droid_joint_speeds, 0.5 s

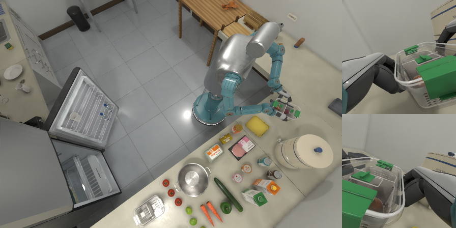R joints 22 8 -28 98 -9 -48 52, 584 -74 710, 41 34 -85, 91 -18 36, 23, tips 14 29 124, 20 67 125, 4 68 125. L joints 63 33 -92 102 -9 -60 116, 561 68 709, 41 -34 -85, -91 -17 -37, 30, tips 15 -24 124, 22 -69 125, 4 -69 125. Torso joints 298. Base. Camera 56 -909 1974, -23 28 -93, 85 52 -6

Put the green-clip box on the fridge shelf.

[0.00, 0.00, 0.00, 0.01, 0.00, -0.01, 0.00, 0.72, -0.001, -0.002, -0.001, 0.000, 0.000, 0.000, 0.000, 0.002, 0.000, 0.00, 0.00, 0.00, 0.01, 0.00, -0.01, 0.00, 0.68, 0.000, 0.000, 0.000, 0.000, 0.000, 0.000, 0.000, 0.000, 0.000, 0.000, -0.130, 0.000, -0.004]
